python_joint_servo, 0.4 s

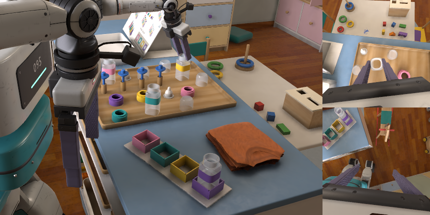R joints -12 134 45 123 -40 85 -127, 301 -219 323, 0 0 -100, 0 -100 0, 128. L joints 77 75 -75 52 -102 67 19, 494 744 119, 31 27 -91, 66 -75 0, 43. Torso joints 299. Base. Camera 452 -757 760, -2 85 -52, 100 6 5
right.servo_j([-0.213, 2.347, 0.778, 2.144, -0.704, 1.483, -2.209])
right.gripper.move(0.128)
left.servo_j([1.349, 1.309, -1.313, 0.903, -1.776, 1.168, 0.330])
left.gripper.move(0.043)
torso.move(0.299)
base.move(0.000, 0.000, 0.000)

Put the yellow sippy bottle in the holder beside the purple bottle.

left.servo_j([1.448, 1.352, -1.271, 1.032, -1.825, 1.311, 0.337])
left.gripper.move(0.033)
